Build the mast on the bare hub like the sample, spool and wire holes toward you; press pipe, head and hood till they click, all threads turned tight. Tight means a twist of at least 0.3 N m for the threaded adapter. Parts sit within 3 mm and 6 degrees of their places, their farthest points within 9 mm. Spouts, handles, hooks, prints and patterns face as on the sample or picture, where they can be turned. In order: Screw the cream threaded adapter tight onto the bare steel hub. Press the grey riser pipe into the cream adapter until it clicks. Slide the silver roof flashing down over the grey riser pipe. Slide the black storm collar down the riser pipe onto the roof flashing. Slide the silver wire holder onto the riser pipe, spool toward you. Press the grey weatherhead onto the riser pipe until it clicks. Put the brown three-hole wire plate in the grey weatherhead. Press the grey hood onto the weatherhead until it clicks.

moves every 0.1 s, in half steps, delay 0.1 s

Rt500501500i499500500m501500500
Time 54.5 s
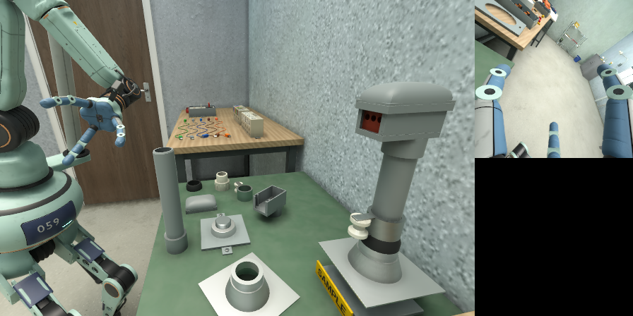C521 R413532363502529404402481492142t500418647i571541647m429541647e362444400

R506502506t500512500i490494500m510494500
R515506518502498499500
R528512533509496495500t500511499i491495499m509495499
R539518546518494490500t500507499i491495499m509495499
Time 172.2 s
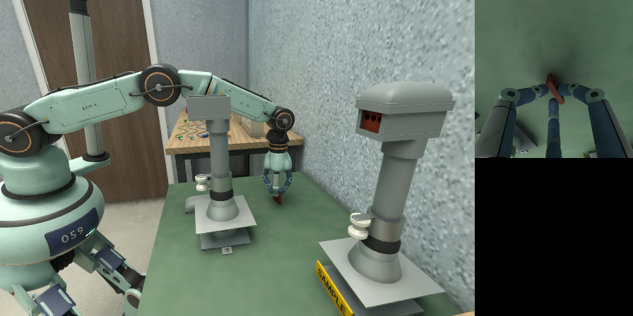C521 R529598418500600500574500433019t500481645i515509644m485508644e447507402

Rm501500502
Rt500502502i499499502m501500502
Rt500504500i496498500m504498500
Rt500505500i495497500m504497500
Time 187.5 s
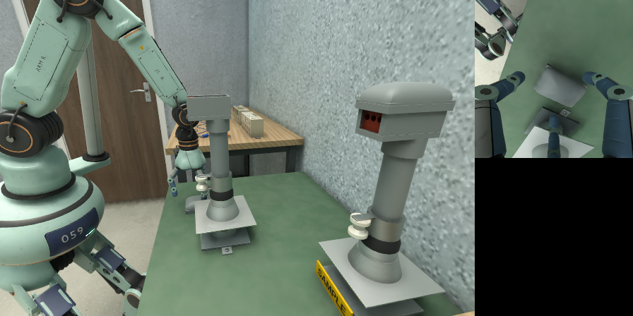C521 R459592411500600500598500520102t500441647i551530647m449530646e412457394

hold
R500508500
R500516500
R501528502500498500500
R501538502
R500540500
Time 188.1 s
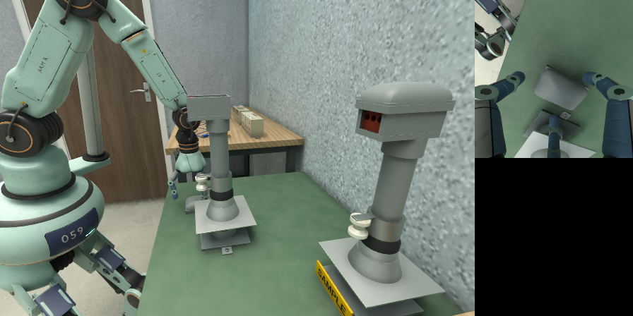C521 R459595411500600500598500521102t500441647i551530647m449530646e415458394

R500536500
R500524500
R500514500
hold
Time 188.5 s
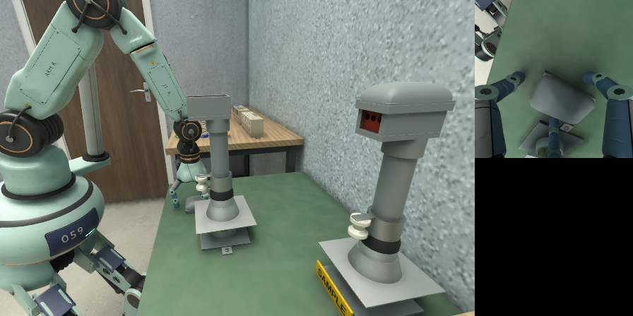C521 R459603411500600500598500521102t500441647i551530647m449530646e420463395

R500502500
hold
Rt500504500i497498500m504498501
Rt500511500i489493500m512493500
Rt500511500i492495500m509494500
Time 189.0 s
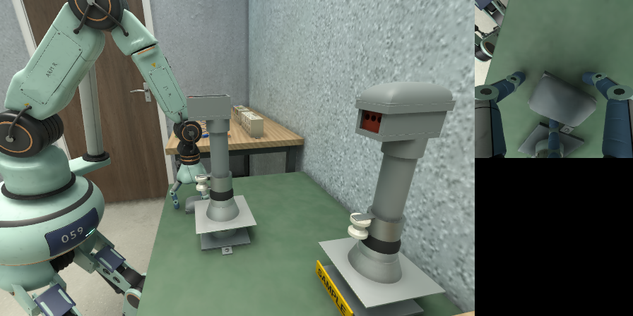C521 R459603411500600500598500521098t500443647i549529647m451529647e421463395

Rt500509500i490494500m510494500
Ri490494500m510494500
Rt500507500i490494500m510494500
Rt500512500i497498500m503498500
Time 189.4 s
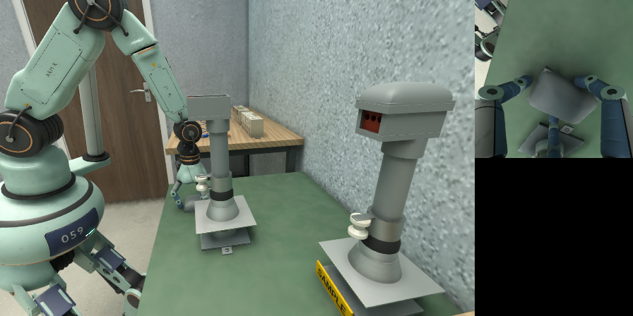C521 R459603411500600500598500521074t500453647i539522647m462521647e421463395

Rt500512499i500502499m499502499
Rt500509497i483492495m517492495
Rt500520493i465480486m534480486
Rt500530487i453472473m547473473
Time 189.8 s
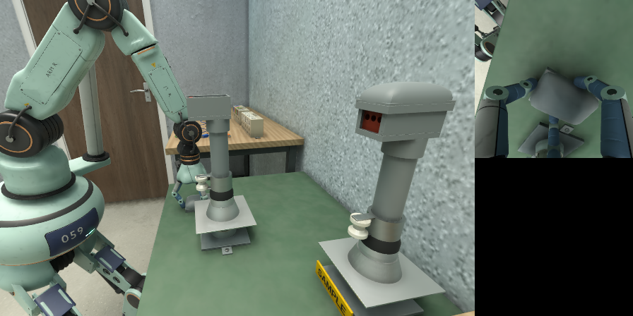C521 R459603411500600500598500521066t500462646i538521646m463520646e421463395

Ri454476474m546477474
Rt500531487i455478475m545479475
Ri454479475
Rt500530488
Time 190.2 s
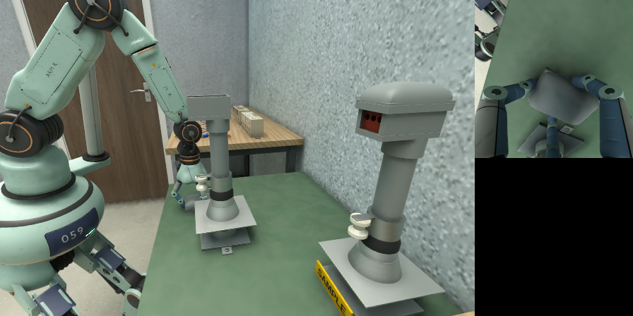C521 R459604411500600500598500521063t500463646i537518646m464518646e421463395

Rt500529488m545480475
hold
R500492500
R500480500
R500458500m546480475
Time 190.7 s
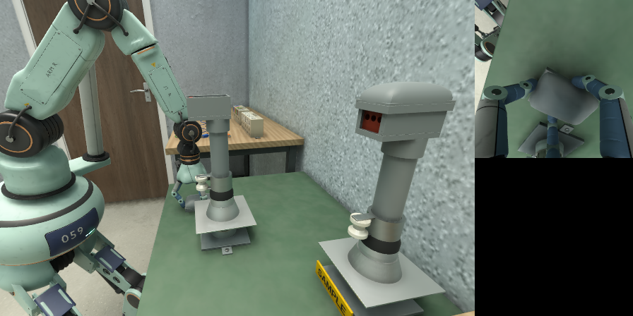C521 R459603411500600500598500521063t500463645i537519646m464518646e420463395

R502432499
R504412499
R509402495i453479474m546481475
R513402494
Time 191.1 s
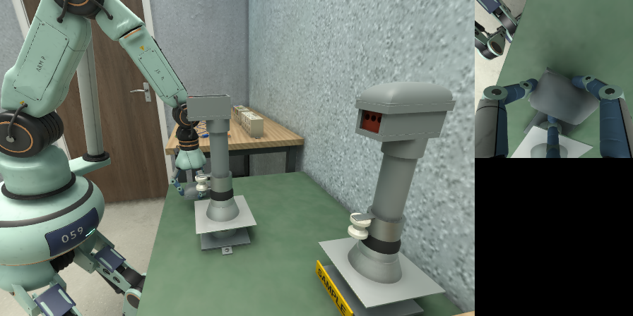C521 R460589411500600500598500521063t500464645i537519646m464518646e411455393

R516398492
R518398492
R518402490498502501500t500527489i453480475m547481474
R516402490
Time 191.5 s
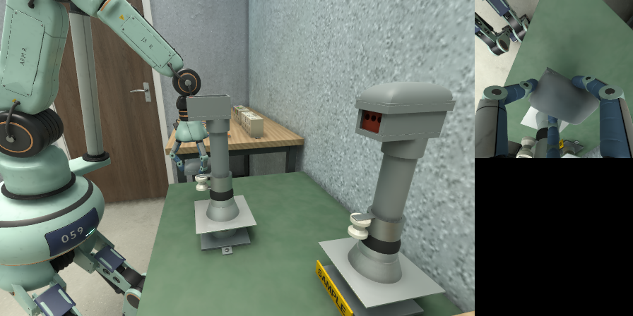C521 R463566410500600500598500521063t500464645i537519646m464518646e398448390

R512402492
R510398492
R509400490500500500500
R508402487
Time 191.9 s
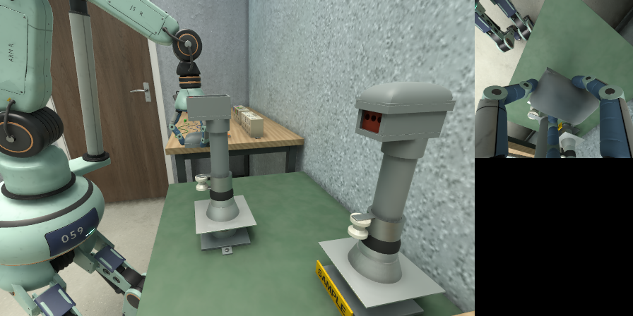C521 R466544408500600500598500520063t500464645i537519646m464519646e389444388

R507402483
R508402478500502500500t500526490i453481475m547482474
R509406472
R513410458
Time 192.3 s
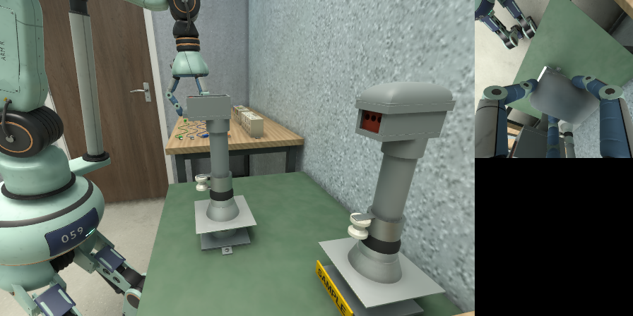C521 R468522404501600500598499520062t500464645i537519646m464519646e383443386

R516418442
R520438428
R523462418
R523486418t500525491i452482475m547482475
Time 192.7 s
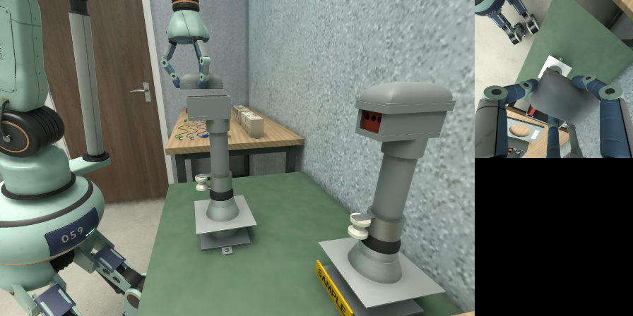C521 R471505392501600500598499520062t500464645i537519646m464519646e383443385

R521508430
R514522453498502501500
R508524478
R502518493
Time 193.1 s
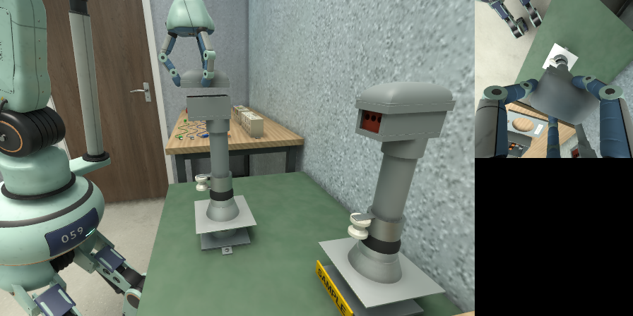C521 R475505377500600501598500519063t500464645i537519646m464519646e387444384

Rt500524491i452482475m547483475
hold
hold
hold
Rt500523492i452483475m547484475
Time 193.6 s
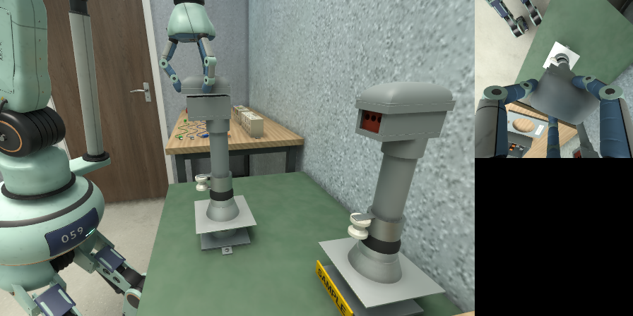C521 R475507376500600500598500519063t500464645i537519646m464519646e388444383

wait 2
R502502499502498499500
R504506499503496497500
R504508499503496497500
R502508499t500522493m548484475
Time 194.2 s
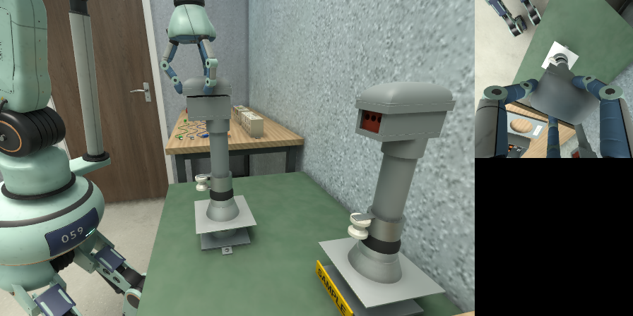C521 R476508376502600501598498521063t500464645i537519646m464519646e388444383

R503510501
R503512501
R500512500t500521493
R499510498i451484474
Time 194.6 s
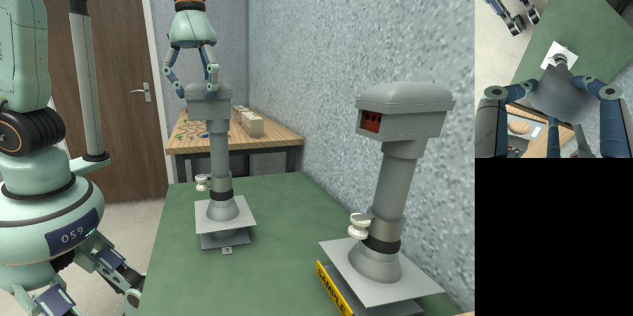C521 R476511376502600502598498521063t500464645i537519646m465519646e388444383

R500510500
R500512500
R500514500
R500518500
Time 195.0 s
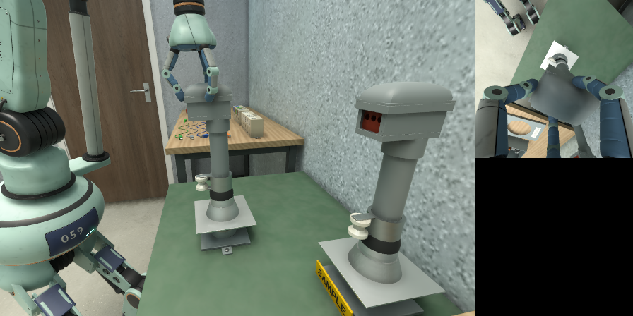C521 R476512376502600502598497521063t500464645i537520646m464519646e388444383

R500522500
R502526499501500502500t500529488i456476476m543476476
hold
R503500501501500502500
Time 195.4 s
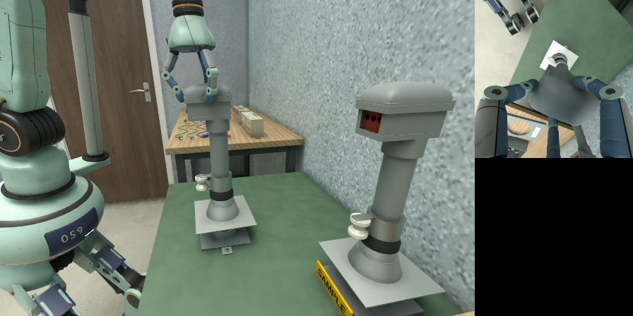C521 R476512376503600502598496521062t500464645i537519646m464518646e387444383

hold
hold
hold
hold
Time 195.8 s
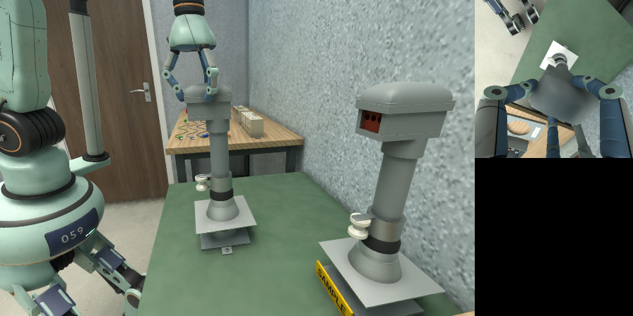C521 R476512376503600502598497521062t500464645i537518646m464518646e387444383

hold
R500498500
R500496500
R500496500
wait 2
Rt500515495i475488492m524488492
Rt500499500i499500500m501500500
Rt500498500i502501500m498501500
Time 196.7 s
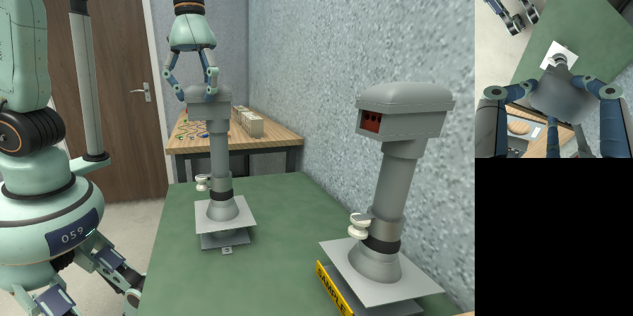C521 R476512376503600502598497521063t500463645i537518646m464518646e387444383

Rt500497500i503502500m497502500
Rt500489500i507505500m493505500
Rt500484501i511509500m489508500
Rt500487501i506506500m492507500
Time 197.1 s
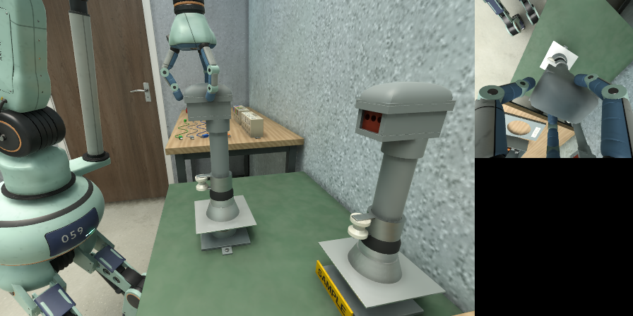C521 R476511376503600502598497521077t500455645i543522647m459522646e387444383

Rt500494501m496504500
Rm500501500
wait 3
R500488500
R498472501
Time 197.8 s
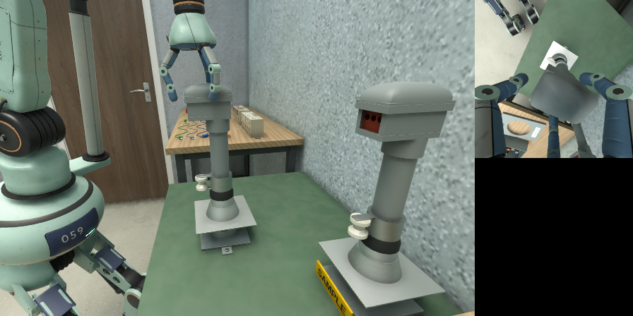C521 R476511376502600502598497521092t500446647i547527646m453527646e387444383

R490452501499500496500
R476438504497500492500
R446446508496500482500
R419464510495500472500
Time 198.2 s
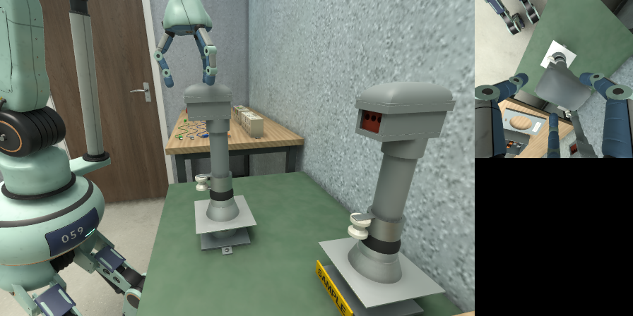C521 R474502376505600501598494521092t500446647i547527646m453527646e383443384

R403474512495500468500
R403478514495500468500
R407482512494500468500
R415482512494500470500
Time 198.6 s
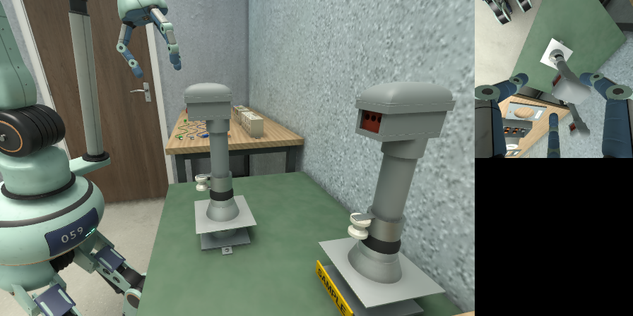C521 R456495379528596497594473522092t500446647i547527646m453527646e350439386

R427484510496500476500
R443488506498500482500
R463492504498500488500
R478496503500500494500
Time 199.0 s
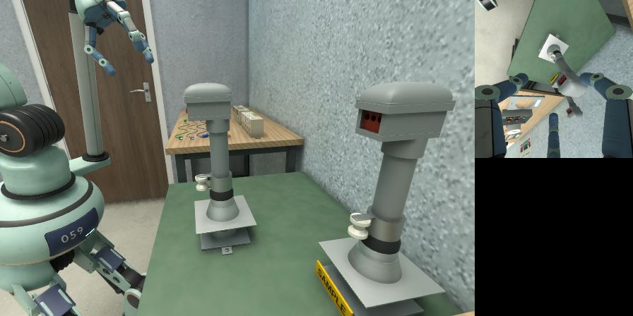C521 R440491380547588494587456523092t500446647i547527646m453527646e323446385

R490498501499500498500
hold
R501500502500500500500
hold
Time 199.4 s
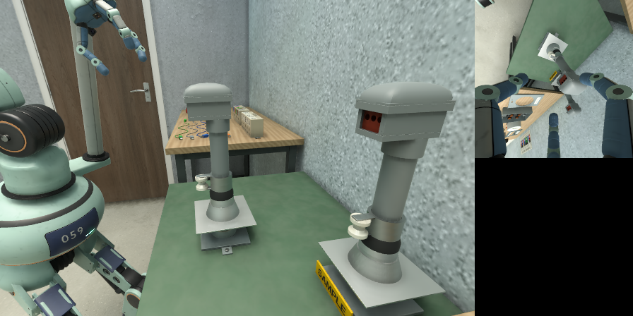C521 R437490381550587493585453523092t500446647i547527646m453527646e319448383

R500500500
hold
hold
hold
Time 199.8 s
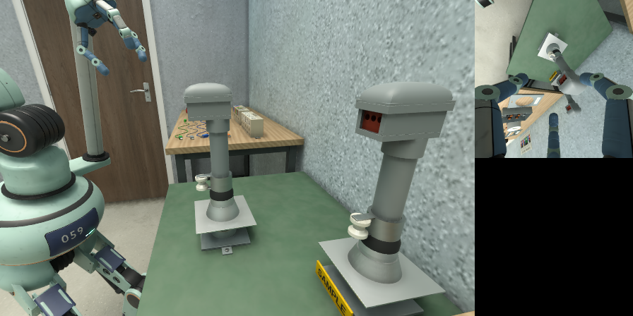C521 R437490381550587494585453523092t500446647i547527646m453527646e318448383

hold
hold
hold
hold
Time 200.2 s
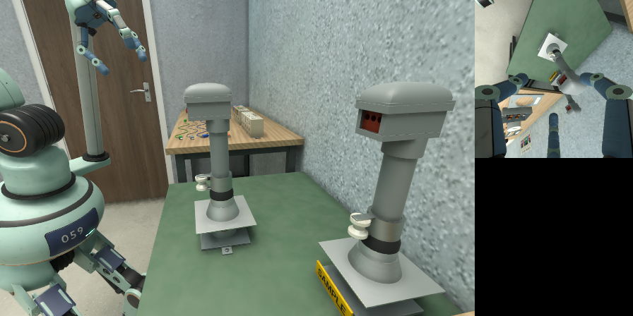C521 R437490381550587494585453523092t500446647i547527646m453527646e318448383

hold
hold
hold
hold
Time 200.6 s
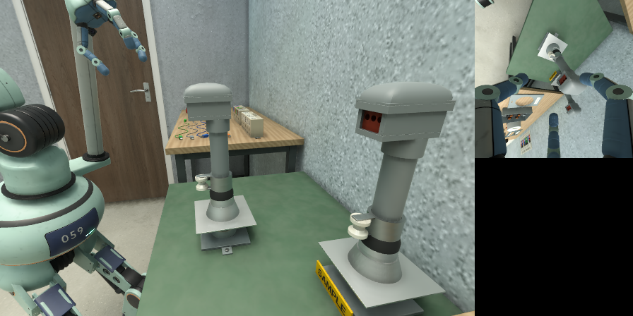C521 R437490381550587494585453523092t500446647i547527646m453527646e319448383

done
